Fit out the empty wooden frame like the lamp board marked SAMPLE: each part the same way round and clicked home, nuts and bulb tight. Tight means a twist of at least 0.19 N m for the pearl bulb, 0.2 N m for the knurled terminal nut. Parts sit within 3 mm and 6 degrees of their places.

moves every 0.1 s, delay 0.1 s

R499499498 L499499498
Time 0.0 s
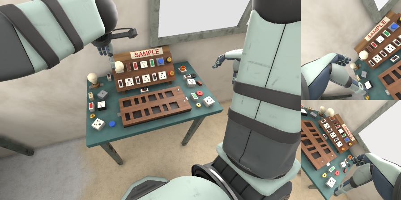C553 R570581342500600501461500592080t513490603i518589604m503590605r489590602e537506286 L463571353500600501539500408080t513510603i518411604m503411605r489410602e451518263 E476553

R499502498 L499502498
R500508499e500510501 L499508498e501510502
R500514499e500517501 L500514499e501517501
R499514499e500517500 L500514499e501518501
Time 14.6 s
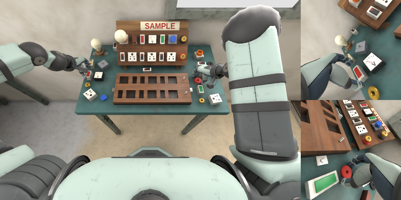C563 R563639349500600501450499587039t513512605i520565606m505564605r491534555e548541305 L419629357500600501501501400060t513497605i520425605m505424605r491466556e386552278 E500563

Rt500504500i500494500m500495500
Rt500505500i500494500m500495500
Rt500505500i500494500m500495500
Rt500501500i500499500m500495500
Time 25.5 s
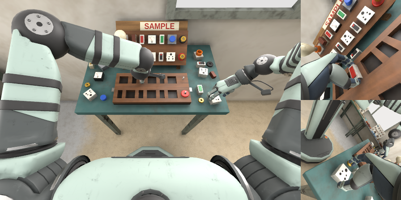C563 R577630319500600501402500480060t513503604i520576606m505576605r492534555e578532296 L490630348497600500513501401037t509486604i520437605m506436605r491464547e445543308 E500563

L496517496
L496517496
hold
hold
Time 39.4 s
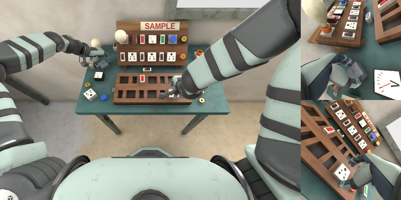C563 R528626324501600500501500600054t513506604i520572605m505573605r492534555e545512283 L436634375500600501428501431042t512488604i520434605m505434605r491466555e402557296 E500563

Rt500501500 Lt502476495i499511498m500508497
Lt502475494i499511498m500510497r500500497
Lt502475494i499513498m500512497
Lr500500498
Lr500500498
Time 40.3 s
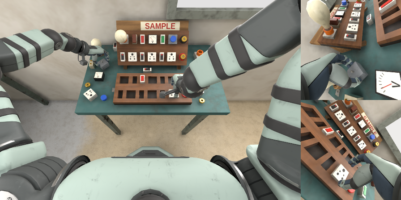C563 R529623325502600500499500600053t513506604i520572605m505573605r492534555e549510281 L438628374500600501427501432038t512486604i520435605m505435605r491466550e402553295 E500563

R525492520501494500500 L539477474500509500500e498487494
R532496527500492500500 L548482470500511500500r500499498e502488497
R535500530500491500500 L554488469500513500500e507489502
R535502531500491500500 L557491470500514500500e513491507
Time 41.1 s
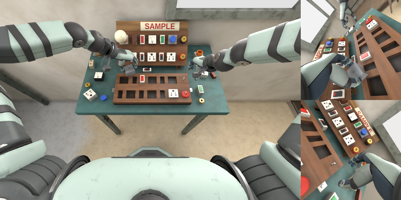C563 R554622348501600500477501597054t513506604i520572605m505573605r492534555e579518283 L478619352500600501408501460038t512486604i520435605m505435605r491465547e407545296 E500563

R534507529500491500500 L561499485500515500500
R534508529500491500500 L562500488500515500500
R533509529501491500500 L561502492500515500500
R533510529501492500500 L561504496500515499500
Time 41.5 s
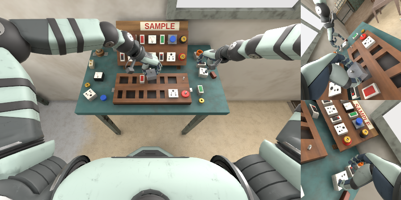C563 R568626361501600500464501593054t513506604i520572605m505573605r492534555e587528287 L505619346500600501402500482038t512486604i520435605m505435605r491465547e424544304 E500563

R531510528500492500500 L555506499500513499500
R529510526500493500500 L544508501500511500500
R523509521501494500500 L528510501500507500500
R516508514501496499500 L513510500500503499500
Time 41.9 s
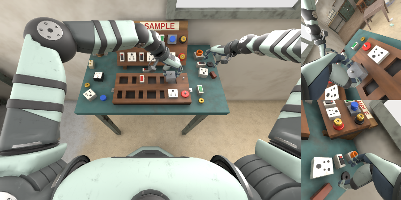C563 R581631373500600500453501588054t513506604i520572605m505573605r492534555e590540292 L526622346500600501400500500038t512486604i520435605m505435605r491465547e446547308 E500563

R509507508501497499500 L502507499501501499500
R502505503
R500503500 L498500499
Le500505501
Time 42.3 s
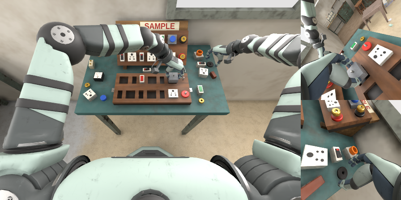C563 R585634376501600500449500586054t513506604i520572605m505573605r492534555e591548295 L529625346501600501400501502038t512486604i520435605m505435605r491465547e450550309 E500563

hold
R499499499
hold
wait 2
R498498498 L498499499
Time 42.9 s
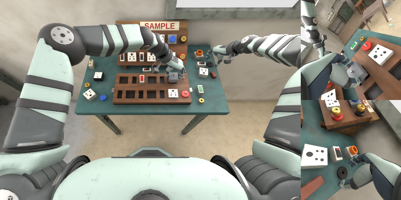C563 R585634376501600500450500586054t513506604i520572605m505573605r492534555e591548296 L529625346501600501400501502038t512486604i520435605m505435605r491465547e450551309 E500563

R497498498 L497499499
hold
hold
hold
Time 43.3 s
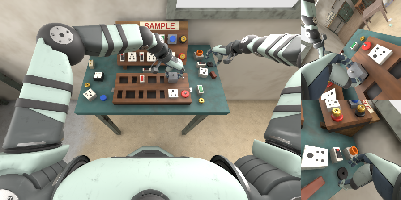C563 R584634376501600501450500586054t513506604i520572605m505573605r492534555e591548296 L528625346501600501400501502038t512486604i520435605m505435605r491465547e449551309 E500563

L499502499499500500500
L498504499
L498505499499500499500
L499504499
L499503499
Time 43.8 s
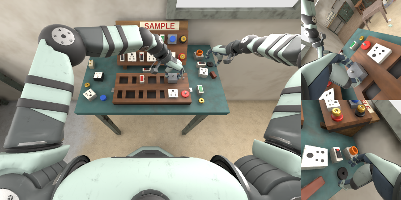C563 R584634376501600500450500586054t513506604i520572605m505573605r492534555e590548296 L528627346501600500400501502038t512486604i520435605m505435605r491465547e449552310 E500563

L499502498
hold
hold
L498503498501494501500t504471492i499515497m499514496r500499500
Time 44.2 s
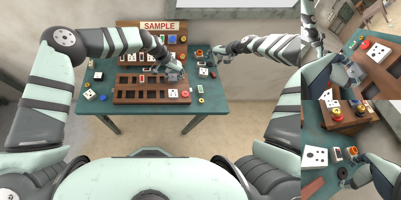C563 R584634376501600500450500586054t513506604i520572605m505573605r492534555e590548296 L528627346501600500400501502038t512486604i520435605m505435605r491465547e449553310 E500563

L498506498502489501500t505461485i498521495m499519494
L498508498501489501500t505460484
L497510499500492501500t507458483i498522494m499521493
L497510500499495501500
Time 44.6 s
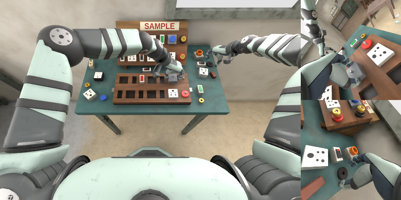C563 R584634377501600501450500586054t513506604i520572605m505573605r492534555e591548296 L528628346501600502400501491037t510485604i520436605m505435605r491464547e448552310 E500563

L497511501
L497512501
L497512500t508459483m500522492r500500499
L496513499500499501500
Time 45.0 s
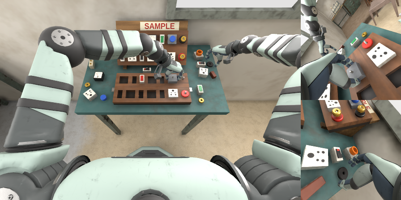C563 R584634377501600501450500586054t513506604i520572605m505573605r492534555e591548296 L528629346500600501401501487037t508486604i520437605m505435605r491464547e449553311 E500563

L495516499
L495517499499499502500
L495518499
L495518500
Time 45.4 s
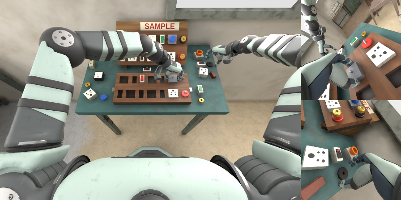C563 R584634377501600501450500586054t513506604i520572605m505573605r492534555e591549297 L528630347501600502401501487037t508485604i521437605m506435605r491464546e449554311 E500563

L495516500
hold
hold
R500503502t500502500i500498500m500498500 L495511499499504502500t507467490i498516497m499516496
